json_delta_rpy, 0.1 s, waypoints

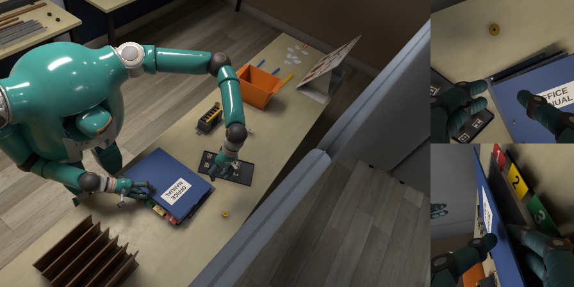R 372 93 64, 49 77 -41, -21 -35 -91, 8, tips 0 -14 145, 12 10 145, -12 11 145. L 517 312 159, 4 -16 -99, -21 -97 15, 35, tips 0 27 145, 12 -26 146, -12 -26 146. Base. Camera 870 -216 1152, -38 49 -78, 65 75 15

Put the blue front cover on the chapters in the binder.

{"right": {"position": {"x": -3.9, "y": -7.6, "z": -3.7}, "rotation": {"roll": -1.4, "pitch": 1.4, "yaw": 0.0}, "grip": 0.12, "thumb": {"thumb_x": 0.0, "thumb_y": -2.2, "thumb_z": 0.3}, "index": {"index_x": 0.0, "index_y": 8.0, "index_z": 0.1}, "middle": {"middle_x": 0.0, "middle_y": 6.4, "middle_z": 0.3}}, "left": {"position": {"x": 33.6, "y": -5.4, "z": -10.0}, "rotation": {"roll": 2.4, "pitch": 1.8, "yaw": 13.1}, "grip": 0.30, "thumb": {"thumb_x": 0.0, "thumb_y": 1.1, "thumb_z": 0.4}, "index": {"index_x": 0.0, "index_y": -1.1, "index_z": 0.2}, "middle": {"middle_x": 0.0, "middle_y": -1.1, "middle_z": 0.2}}, "base": {"forward": -0.7, "left": 0.5, "turn_left": 0.0}}
